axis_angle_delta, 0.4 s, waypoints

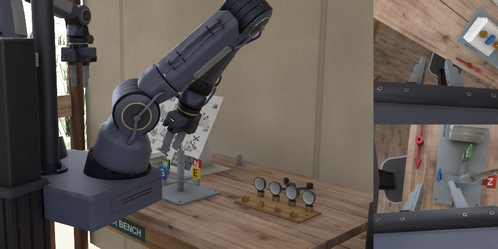R 331 -118 164, 3 46 -89, 100 -5 0, 46. L 402 298 315, 0 0 -100, 21 -98 0, 34. Base. Camera -960 -997 533, 83 53 -19, 54 -84 0

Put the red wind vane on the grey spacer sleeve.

right position: -6.7 5.4 -1.2; rotation: -0.93 0.12 -0.36 14.2
left position: 0.1 0.1 0.0
base: 0.0 0.0 0.0
